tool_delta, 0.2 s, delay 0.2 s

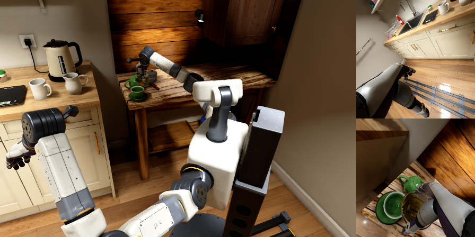R -213 703 1456, 5 100 -2, -44 4 90, 89, tips 15 -12 123, 21 94 125, 4 91 126, -12 88 122, -27 90 109. L -380 530 500, 0 100 0, 92 0 -40, 96, tips 15 12 123, 21 -106 124, 4 -106 125, -13 -107 122, -28 -104 102. Base. Camera 838, 2 57 82, 100 -4 0

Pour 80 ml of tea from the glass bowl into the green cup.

R501500504500482501485t499533504i499482501m501485499r501498500l500499501 L500500500 B500500500
